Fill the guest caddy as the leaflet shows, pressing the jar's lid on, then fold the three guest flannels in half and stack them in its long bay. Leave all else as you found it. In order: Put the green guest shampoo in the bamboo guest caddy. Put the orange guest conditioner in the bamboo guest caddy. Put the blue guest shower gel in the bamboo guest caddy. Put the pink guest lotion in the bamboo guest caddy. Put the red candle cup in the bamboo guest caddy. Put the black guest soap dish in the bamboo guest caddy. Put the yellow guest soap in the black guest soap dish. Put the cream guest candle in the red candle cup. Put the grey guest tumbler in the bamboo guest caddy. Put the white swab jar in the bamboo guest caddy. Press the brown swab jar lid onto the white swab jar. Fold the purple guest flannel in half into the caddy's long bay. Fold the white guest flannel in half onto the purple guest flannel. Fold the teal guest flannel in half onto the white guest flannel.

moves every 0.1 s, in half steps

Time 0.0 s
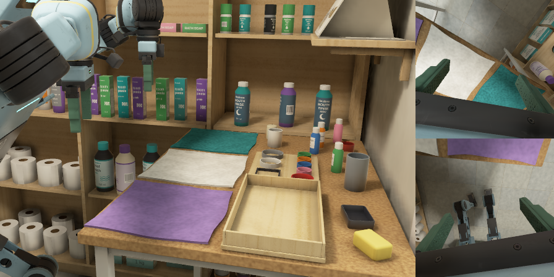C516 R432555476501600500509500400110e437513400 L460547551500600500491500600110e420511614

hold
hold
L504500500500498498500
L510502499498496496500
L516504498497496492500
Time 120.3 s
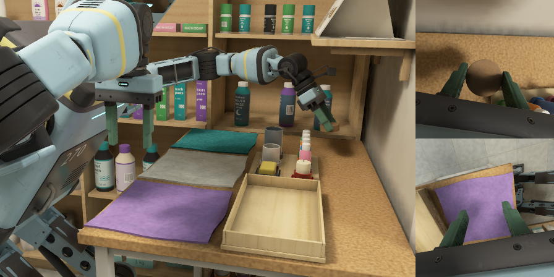C516 R466554439500600500403500522056e443522368 L593573552555579474457500410055e501535608

L413460478497490499500e466480542
L411482459502490505500
L413492447504490509500
L414498444503488512500
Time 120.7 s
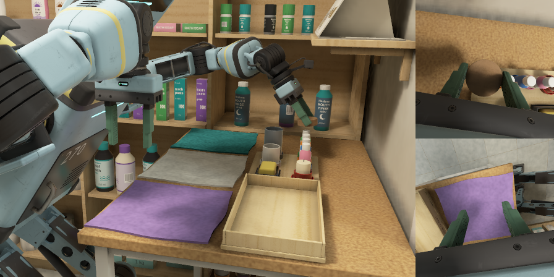C516 R466555439500600500403500522056e443521368 L574569543555581479465500406055e495531614

L414498444503488512500
L414500444505488511500
L413504443504488509500e513474475
L419512446502488510500
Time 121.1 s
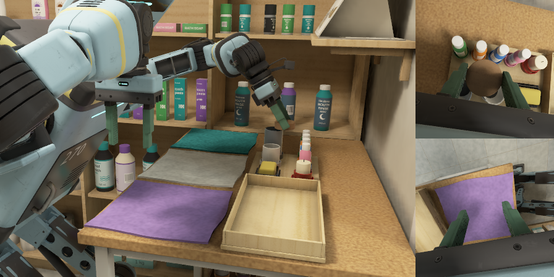C516 R466555439500600500403500522056e443521368 L556569531551585486474500404055e497527611

L437528458501490508500
L461542472502494505500
L483542486
L494530496
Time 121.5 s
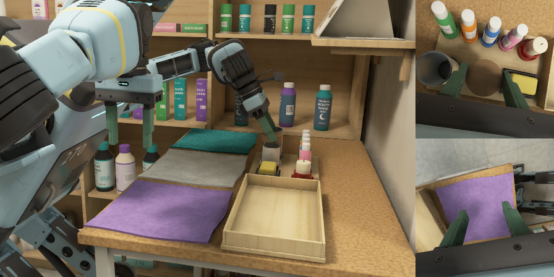C516 R466554439500600500403500522056e443521368 L549577526549586489477501403055e500527606

L500514500498500501500
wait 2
L500500500
hold
L500502500
L500506500
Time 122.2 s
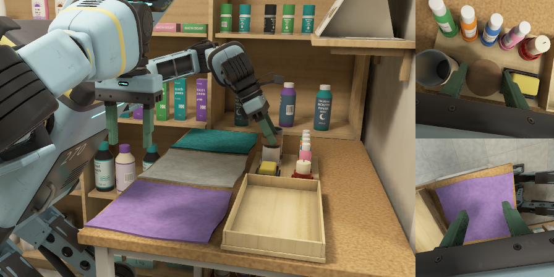C516 R466554439500600500403500522056e443521368 L549578526549587488477500403055e500528607

L500508500500498500500
L502508499
L502506499
L500506500502500499500
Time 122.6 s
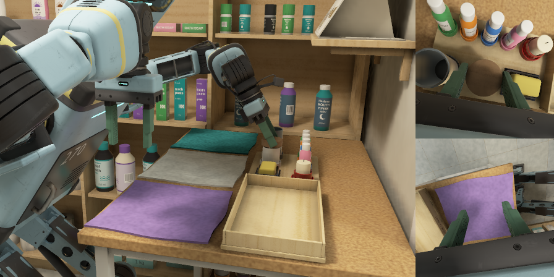C516 R466554439500600500403500522056e443521368 L549579526549587489478500402055e501529606

L500508500
L500508500
L500506500
L500506500
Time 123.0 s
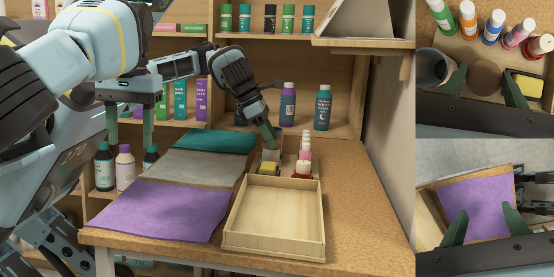C516 R466554439500600500403500522056e443521368 L549581526549586490478501402055e501530606

L500508500
L500508500
L500506500
L500506500
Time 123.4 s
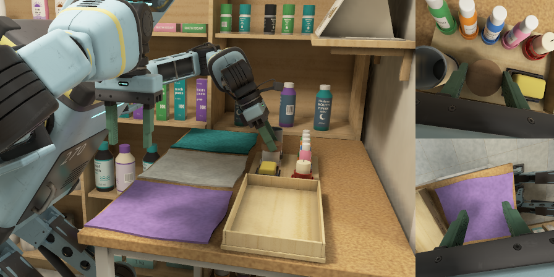C516 R466554439500600500403500522056e443521368 L549582526549586490478501402055e501530606

L500508500
L500508500
L500506500
L500506500
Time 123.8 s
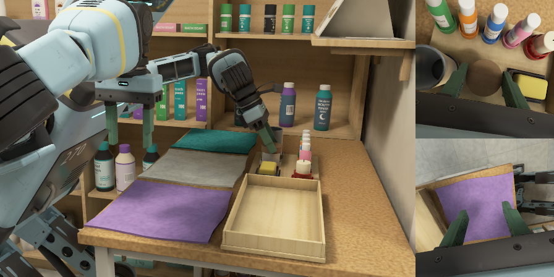C516 R466554439500600500403500522056e443521368 L549583526549586489478501402055e501531606

hold
L500500500
hold
hold
hold
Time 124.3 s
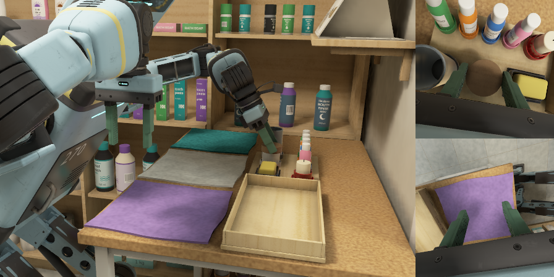C516 R466554439500600500403500522056e443521368 L549583526549586490478501402055e501531606

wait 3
L500502500
L500504500
hold
L500506500
L500508500
hold
L503510501
L503512501
hold
L503514501
L503516501
